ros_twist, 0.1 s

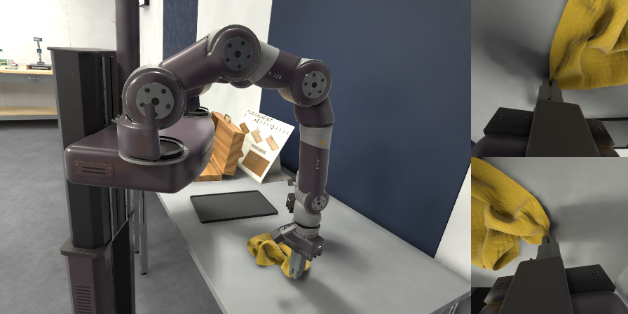R 407 -80 30, -1 0 -100, 67 -74 0, 3. L 446 126 29, 0 0 -100, -99 -15 0, 5. Base. Camera 225 -722 562, -1 94 -34, 99 4 9

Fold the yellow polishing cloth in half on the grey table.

right_twist: {linear: {x: 0.029, y: -0.001, z: 0.194}, angular: {x: 0.04, y: 0.01, z: 0.22}}
right_gripper: {position: 0.005}
left_twist: {linear: {x: 0.015, y: -0.004, z: 0.192}, angular: {x: 0.00, y: 0.00, z: 0.00}}
left_gripper: {position: 0.000}
cmd_vel: {linear: {x: 0.000, y: 0.000}, angular: {z: 0.00}}
